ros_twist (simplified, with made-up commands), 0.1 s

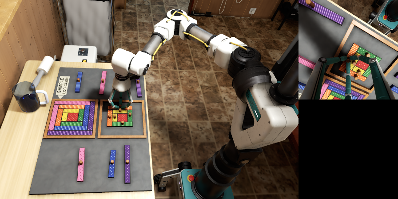R 518 -255 34, 2 0 -100, 2 100 0, 10, tips 0 -10 200, 9 6 199, -11 6 199. Base. Camera 530 456 953, -13 -63 -77, -99 7 11

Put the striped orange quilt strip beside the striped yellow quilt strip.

twist: {linear: {x: 0.001, y: 0.001, z: 0.017}, angular: {x: 0.00, y: 0.00, z: 0.00}}
gripper: {position: 0.012}
thumb: {thumb_x: 0.000, thumb_y: 0.000, thumb_z: 0.000}
index: {index_x: 0.002, index_y: 0.010, index_z: 0.002}
middle: {middle_x: -0.002, middle_y: 0.012, middle_z: 0.001}
cmd_vel: {linear: {x: 0.000, y: 0.000}, angular: {z: 0.00}}
